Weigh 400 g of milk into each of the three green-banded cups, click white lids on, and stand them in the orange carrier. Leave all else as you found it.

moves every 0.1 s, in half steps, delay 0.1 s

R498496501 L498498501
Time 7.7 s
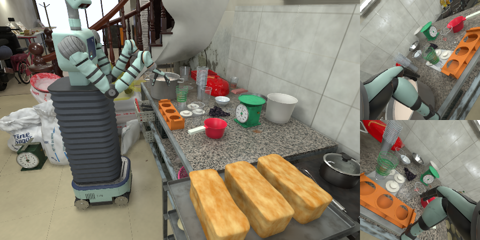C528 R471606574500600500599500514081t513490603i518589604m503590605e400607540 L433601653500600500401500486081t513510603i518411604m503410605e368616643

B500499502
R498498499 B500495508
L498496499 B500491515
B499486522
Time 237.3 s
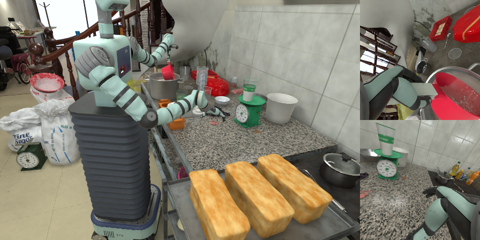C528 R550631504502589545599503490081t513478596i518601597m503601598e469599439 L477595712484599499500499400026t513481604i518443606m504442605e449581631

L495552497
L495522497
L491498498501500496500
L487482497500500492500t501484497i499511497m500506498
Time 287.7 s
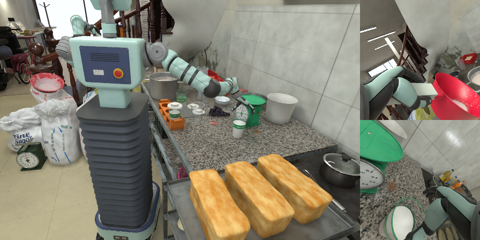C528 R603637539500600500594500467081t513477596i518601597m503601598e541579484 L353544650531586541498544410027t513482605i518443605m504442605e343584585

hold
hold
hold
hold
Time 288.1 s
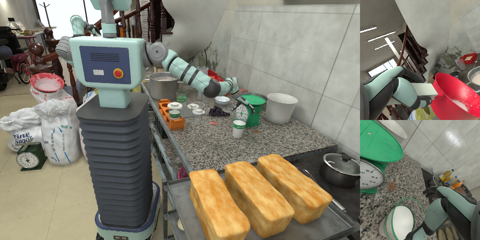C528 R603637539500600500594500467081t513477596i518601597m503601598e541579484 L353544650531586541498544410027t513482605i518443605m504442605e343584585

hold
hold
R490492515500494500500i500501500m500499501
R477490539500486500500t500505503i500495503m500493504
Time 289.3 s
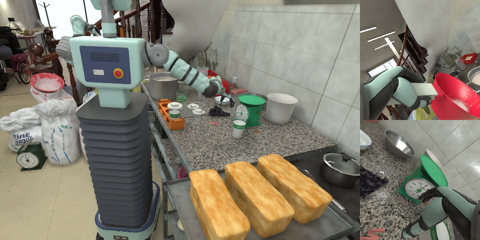C528 R583643578500600499599500515071t513497605i518580605m504582605e541586502 L353544650531586541498544410027t513482605i518443605m504442605e343584585

R422520595502460499500t500506501i500493501m500496500
R419520594502460501500t500502500i500499500m500499500
R416518591501458502500t501510501i500496501m500497500
R412518588500458500500t501515500i499492500m500495500
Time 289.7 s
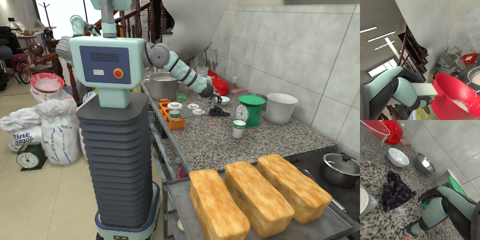C528 R566648599500600500590500544064t513501605i518576606m504579605e537592515 L353544650531586541498544410027t513482605i518443605m504442605e343584585

R412520583502460499500t500497499i500502499m500501500
R419520577502464501500i500505499m500502500e477510560
R442522555502474501500
R466524530502486501500
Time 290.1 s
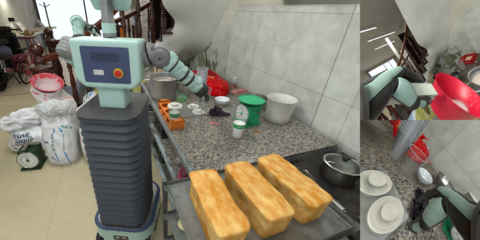C528 R547653618500600499573500569060t513504605i518576606m504578605e532595528 L353544650531586541498544410027t513482605i518443605m504442605e343584585

R487516512
R496504501500498500500 Lt503481495m499506497
hold
hold
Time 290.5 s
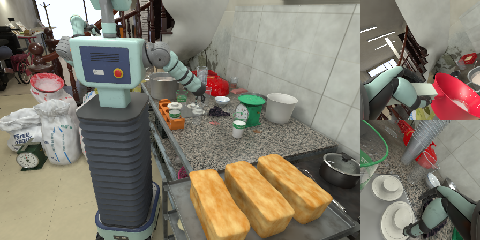C528 R543657623500600500568500573067t513500604i518579605m504579605e530597532 L353544650531586541498544410027t513482605i518443605m504442605e343584585

hold
hold
hold
R501496498
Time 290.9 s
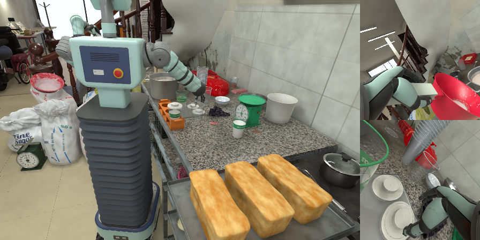C528 R543657623500600500568500573067t513500604i518579605m504579605e530597532 L353544650531586541498544410026t514482605i517443605m502443604e343584585

Lt501481495m501505498
hold
hold
hold
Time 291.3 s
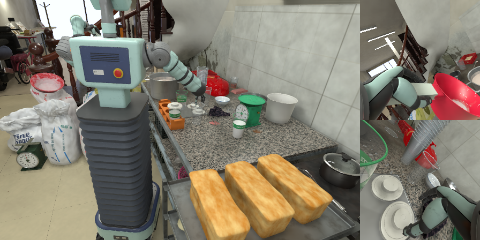C528 R543657623500600500568500573067t513500604i518579605m504579605e530597532 L353544650531586541498544410026t513482605i517443605m503442604e343584585

hold
R498522494
R498544492
R497548495502498499500
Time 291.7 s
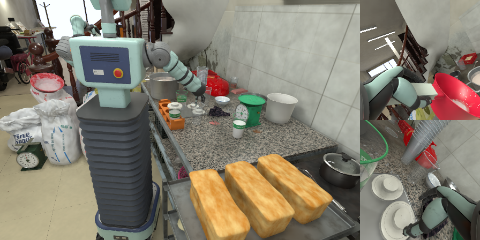C528 R543659622500600500568500573067t513500604i518579605m504579605e529597532 L353544650531586541498544410026t513482604i517443605m503442605e343584585

R497546497
R498544499500500500500
R499538498
R499522496
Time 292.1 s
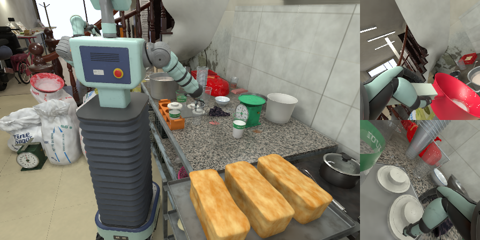C528 R543671622500600500567500574067t513499604i518579605m504579605e525600534 L353544650531586541498544410026t513482604i517443605m503442605e343584585

hold
hold
R499498498
Rt500504500i500497500m500497500
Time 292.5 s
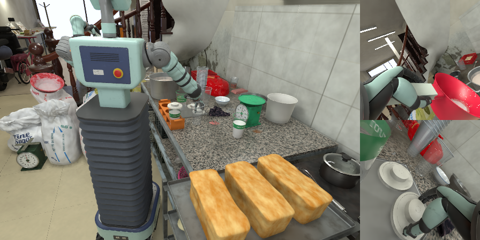C528 R543673622500600500567500574067t513499604i518579605m504580605e524601535 L353544650531586541498544410026t513482604i517443605m503442605e343584585

Rt500509500i500492500m500491500
Rt500513500i500488500m500488500
Rt500512500i500488500m500488500
Rt500499500i500489500m500488500
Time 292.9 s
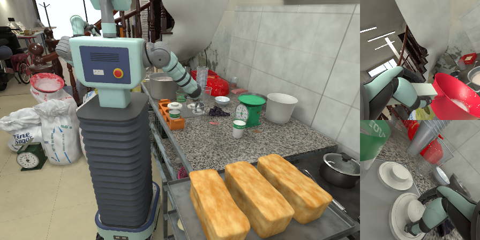C528 R543674622500600500567500574054t513506604i518572605m504574605e524601535 L353544650531586541498544410026t513482604i517443605m503442605e343584585

Rt500506500i500498500m500499500
Rt501522497i499489498m500499499
Rt503537491i499482496m500497499
Rt504538489i499478495m500491498
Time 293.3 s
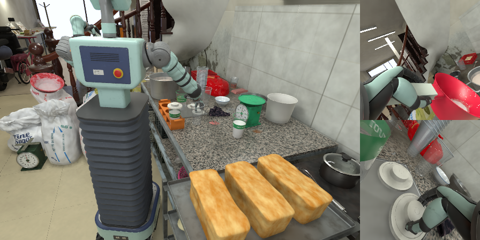C528 R543673622500600500567500574046t512509605i518567605m504567605e524601535 L353544650531586541498544410026t513482604i517443605m503442605e343584585

Rt504537488i500473493m500486497
Ri500471492m500485496
Rt504535487
Rt504535487
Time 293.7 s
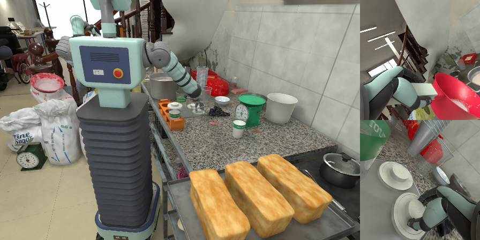C528 R543673622500600500567500574040t513514604i518567605m503566605e524601535 L353544650531586541498544410026t513482604i517443605m503442605e343584585

Rt504533488i498476493m500489497
Rt503530491i498479495m500491498
Rt503526492i498481495m500492498
Rt502523494i498483496m500493498
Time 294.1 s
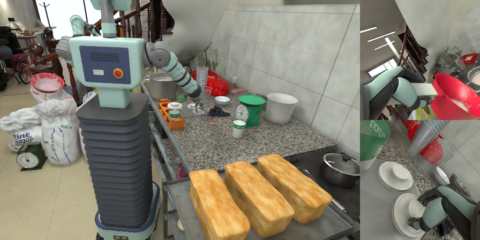C528 R543674622500600500567500574037t513515604i519565605m503564604e524601535 L353544650531586541498544410026t513482604i517443605m503442605e343584585

Rt502520495i499485497m500494498
Rt502518496i499487498m500495499
R499486498t502517497
R501460498t502520496i499485497m501494499 Lt501482495
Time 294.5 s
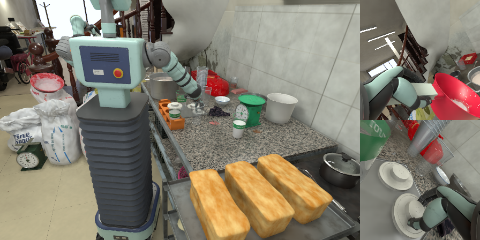C528 R543674622500600500567500574037t513515604i518565605m503564604e524601535 L353544650531586541498544410026t513482604i517443605m503442605e343584585

R508436490500504500500t502524494i499482496m501493498
R518418474500510500500t502526493i499482496e537476467
R534414458500516500500t503529491i500478495m500490498
R551422441500522500500t503530491i500478494m500490498
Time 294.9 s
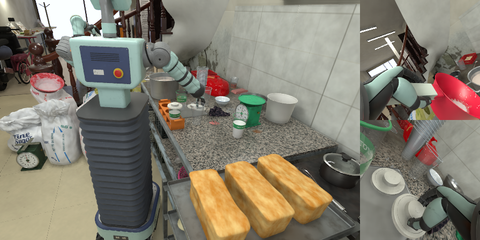C528 R545661619500600500570500571037t513515604i517564605m504564604e529598530 L353544650531586541498544410027t512482604i517443605m503442605e343584585

R563434427500530500500
R571442417498534501500t503528492i499480495
R574448412498536501500t502525493i499483496m500493498
R573454408500536500500t502523495i499485497m500494499
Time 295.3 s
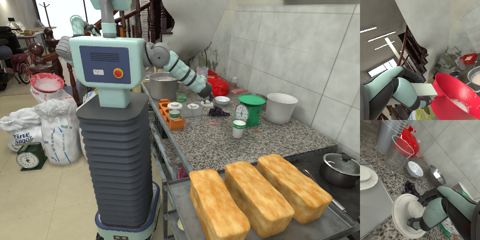C528 R559647604500600501583500555036t513515604i518563605m504563605e537592517 L353544650531586541498544410027t512482604i517443605m503442605e343584585

R572456404500536500500t502520495i500486497m500495499e523466440
R569460403498538501500t502519496i500487498e519464441
R566466400498538501500t501517497i500488498m500496499
R563472396498538499500
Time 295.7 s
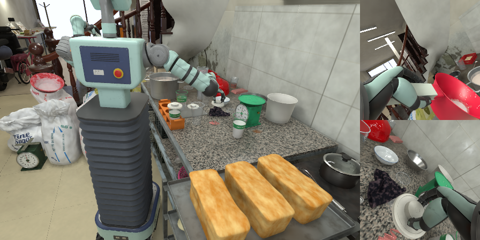C528 R575637584500600501595500530036t513515604i518564605m504563605e542585502 L353544650531586541498544410027t512482604i517443605m503442605e343584585

R562478392498540499500
R559482389498540501500t502519496i499487497m500495499
R557486388500540500500t502521496i499486497
R556488390499538498500t502522495i499485497m500494499
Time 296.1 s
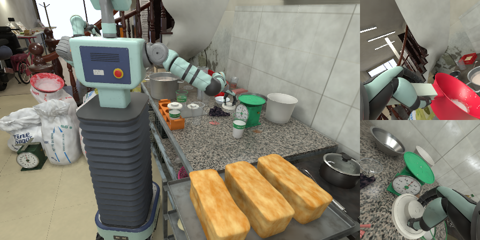C528 R589633561499600500600501502037t513514605i518564606m504563605e542579489 L353544650531586541498544410027t512482604i517443605m503442605e343584585

R548490400498534499500t502523494i500484496
R537492422498526499500
R524494450499518498500m500494498
R508496477t502522495
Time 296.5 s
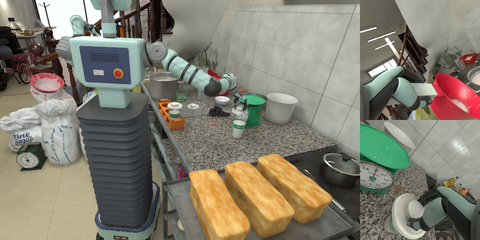C528 R598631542500600500598501479037t513514605i518564605m504563605e541576480 L353544650531586541498544410027t512482604i517443605m503442605e343584585

R500496494
hold
Ri499485497
hold
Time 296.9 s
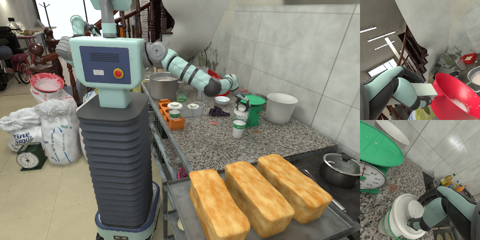C528 R601631538500600500597500474036t513514605i518563605m504563605e540576479 L353544650531586541498544410027t512482604i517443605m503442605e343584585

hold
hold
Rt502521495i500486497
hold
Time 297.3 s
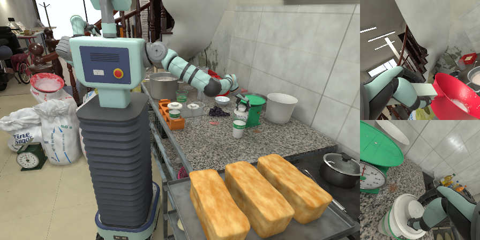C528 R601631538500600500597500474036t513514605i517564605m504563605e540576479 L353544650531586541498544410027t512482604i517443605m503442605e343584585

R495496497
hold
hold
hold
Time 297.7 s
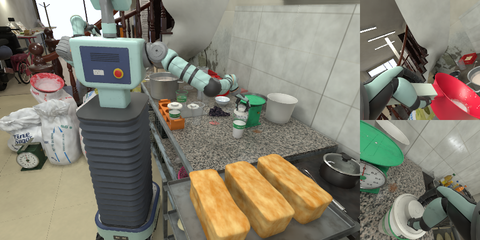C528 R601631538500600500597500474036t513514604i518564605m504563605e540576479 L353544650531586541498544410027t512482604i517443605m503442605e343584585

R499512496e501500504
R500526494
R501524496
R497518497t503523495i499484497
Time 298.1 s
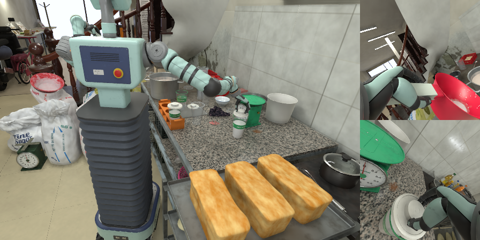C528 R601634537500600500597500474037t513514604i518564605m504563605e540577480 L353544650531586541498544410027t512482604i517443605m503442605e343584585

R497514497500500500500t503526493i499482496m500492498
R498514499t503529492i499480495
R498512499t502531491i500479494m500490497
R498520499t503532490i500478494 Lt503481495m501505499
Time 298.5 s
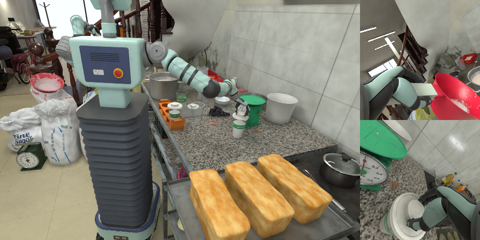C528 R601638537500600500597500474039t513513605i517565606m503564605e539579481 L353544650531586541498544410027t512482604i517443605m503442605e343584585

R499528498t502533490i500477494m500488497
R499532498t503536488i499474493
R499532498t503538486i499472492m501486496
Rt503539486
